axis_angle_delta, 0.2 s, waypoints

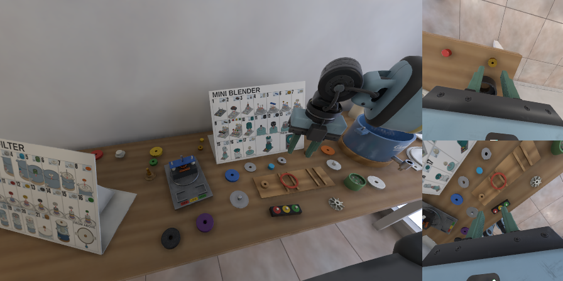R 463 -336 215, 1 1 -100, -50 -87 -1, 38. L 347 732 68, -1 0 -100, 0 100 0, 37. Base. Head -12 43. Camera 200 -18 561, 71 -16 -69, -21 -98 0

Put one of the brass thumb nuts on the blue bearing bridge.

right position: 0.0 -0.1 0.0; rotation: -0.89 0.32 -0.33 0.2
left position: 0.0 0.0 0.0
base: 0.0 0.0 0.0
